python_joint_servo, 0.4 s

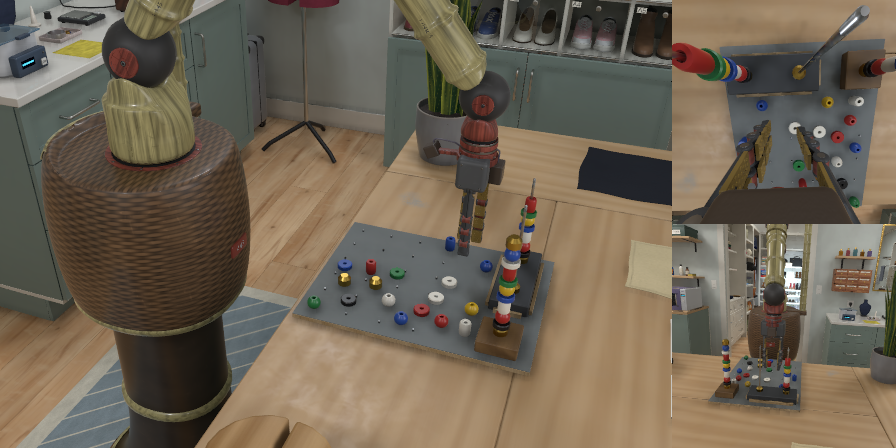R joints -7 31 27 85 0 38 7, 637 76 108, -1 0 -100, -1 -100 0, 41. Torso joints 378. Base. Camera 800 -1042 833, -30 79 -53, 94 35 0
arm.servo_j([-0.122, 0.537, 0.463, 1.489, 0.007, 0.657, 0.126])
arm.gripper.move(0.041)
torso.move(0.378)
base.move(0.000, 0.000, 0.000)

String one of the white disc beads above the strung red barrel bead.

arm.servo_j([-0.085, 0.529, 0.503, 1.531, 0.001, 0.583, 0.093])
